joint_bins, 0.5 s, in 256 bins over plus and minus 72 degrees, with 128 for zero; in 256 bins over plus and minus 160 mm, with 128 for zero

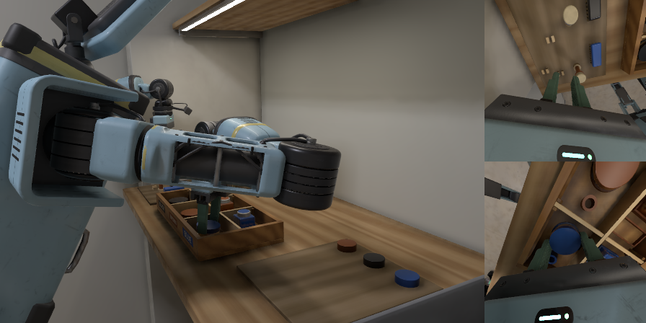R joints 107 42 -81 132 86 -90 -33, 355 -126 47, -7 10 -99, 85 53 0, 56. L joints 139 63 -99 105 -80 95 2, 491 353 154, 0 0 -100, -64 -77 0, 24. Torso joints 351. Base. Camera -85 -843 358, 59 78 -19, 79 -61 -4

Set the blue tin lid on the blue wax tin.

131 121 123 129 122 120 136 104 128 128 128 128 128 128 128 56 128 128 128 128
